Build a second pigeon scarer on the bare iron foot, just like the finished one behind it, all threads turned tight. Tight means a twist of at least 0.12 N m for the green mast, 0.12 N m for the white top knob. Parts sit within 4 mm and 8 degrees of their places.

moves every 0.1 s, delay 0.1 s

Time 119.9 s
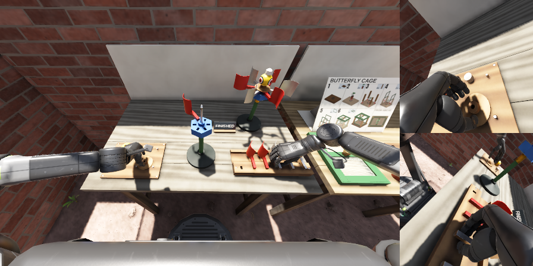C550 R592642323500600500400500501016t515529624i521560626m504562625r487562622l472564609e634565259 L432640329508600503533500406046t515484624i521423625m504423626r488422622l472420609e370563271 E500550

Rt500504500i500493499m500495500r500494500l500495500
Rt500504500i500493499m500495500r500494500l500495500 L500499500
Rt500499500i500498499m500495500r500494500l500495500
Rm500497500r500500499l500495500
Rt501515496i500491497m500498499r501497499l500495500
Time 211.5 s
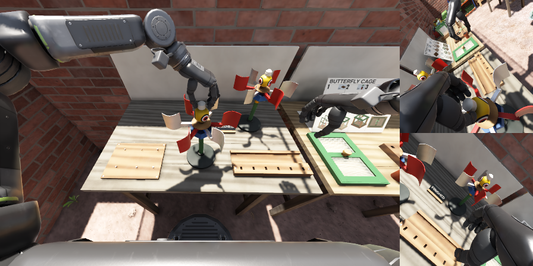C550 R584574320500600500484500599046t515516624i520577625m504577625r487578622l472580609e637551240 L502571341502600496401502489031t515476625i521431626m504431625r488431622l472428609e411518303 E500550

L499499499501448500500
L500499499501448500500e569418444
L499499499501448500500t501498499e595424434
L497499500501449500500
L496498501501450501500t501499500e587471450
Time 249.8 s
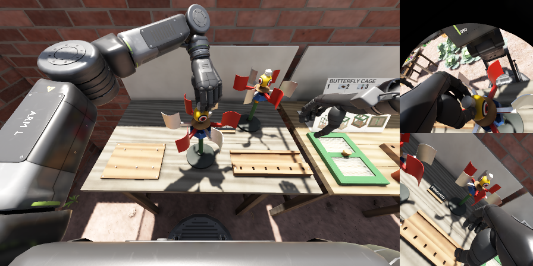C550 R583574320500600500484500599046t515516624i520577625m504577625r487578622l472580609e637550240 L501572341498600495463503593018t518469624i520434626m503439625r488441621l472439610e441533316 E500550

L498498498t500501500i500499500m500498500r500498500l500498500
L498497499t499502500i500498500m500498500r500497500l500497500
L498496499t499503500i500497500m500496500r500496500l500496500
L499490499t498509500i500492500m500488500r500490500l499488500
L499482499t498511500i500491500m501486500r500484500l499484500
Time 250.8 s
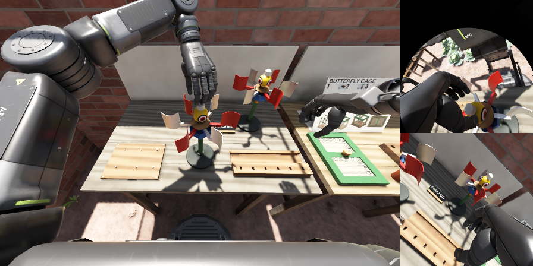C550 R583575320500600500484500599046t515516624i520577625m504577625r487578622l472580609e636551240 L493561340498600496453502588046t515484624i521423626m504422626r488422622l472420609e434528314 E500550

L426512483501471499500e407508466
L428512482501471500500e416508458
L430512482501471500500e423510451
L430512482501471500500e431513446
L430511483501471500500e438516441
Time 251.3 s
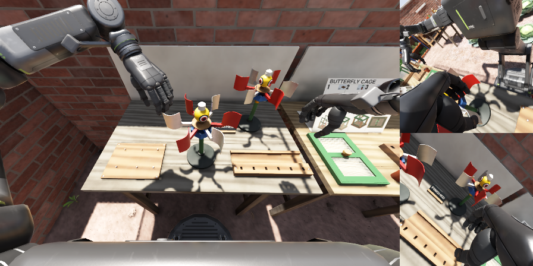C550 R584574320500600500484500599046t515516624i520577625m504577625r487578622l472580609e638551240 L461567332500600498419501558047t515484624i521423626m504422626r488422622l473420609e395530298 E500550

L428512483501471500500e446518438
L428512484501472500500e454518435
L435511485501474501500e465520442
L446509487500478501500e475518451
L459506490500483501500
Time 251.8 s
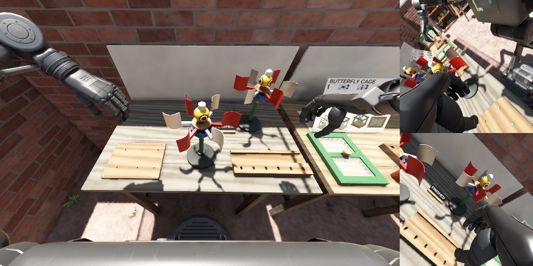C550 R584574320500600500484500599046t515516624i520577625m504577625r487578622l472580609e638551240 L429572325500600500401500517047t515484624i521423626m504422626r488422622l473420609e371539270 E500550

L471505494500488501500
L482503497500493501500
hold
L498499500500499500500
hold
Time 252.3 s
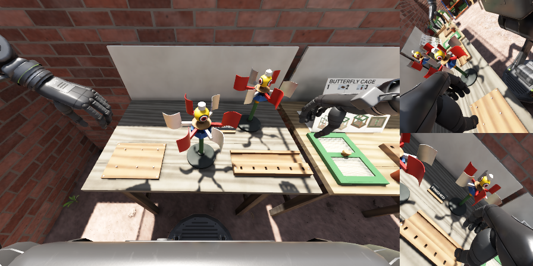C550 R584574320500600500484500599046t515516624i520577625m504577625r487578622l472580609e638551240 L419574322500600500400500502047t515484624i521423626m504422626r488422622l473420609e366544258 E500550

hold
hold
hold
L501500501
L501500502
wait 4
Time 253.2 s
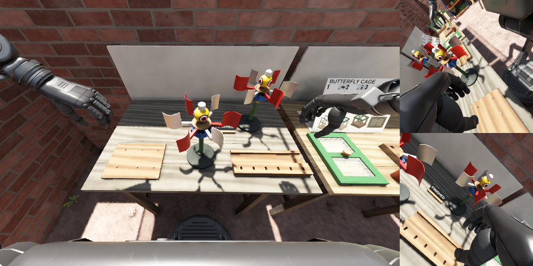C550 R584574320500600500484500599046t515516624i520577625m504577625r487578622l472580609e638551240 L419574323500600500400500502047t515484624i521423626m504422626r488422622l473420609e366544259 E500550

hold
hold
hold
hold
hold
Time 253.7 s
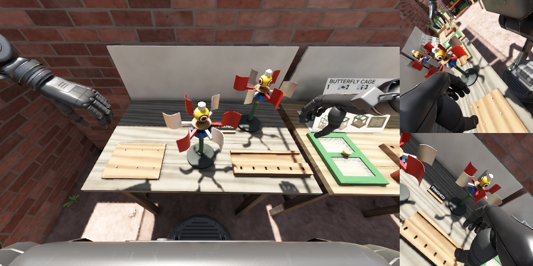C550 R584574320500600500484500599046t515516624i520577625m504577625r487578622l472580609e638551240 L419574323500600500400500502047t515484624i521423626m504422626r488422622l473420609e366544259 E500550

hold
hold
hold
hold
hold
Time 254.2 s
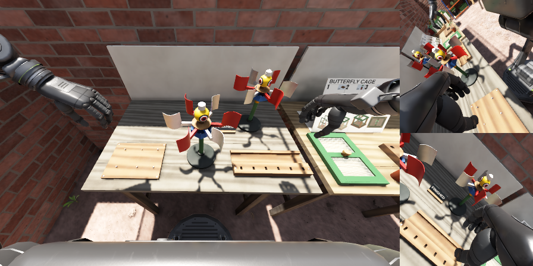C550 R584574320500600500484500599046t515516624i520577625m504577625r487578622l472580609e638551240 L419574323500600500400500502047t515484624i521423626m504422626r488422622l473420609e366544259 E500550

done
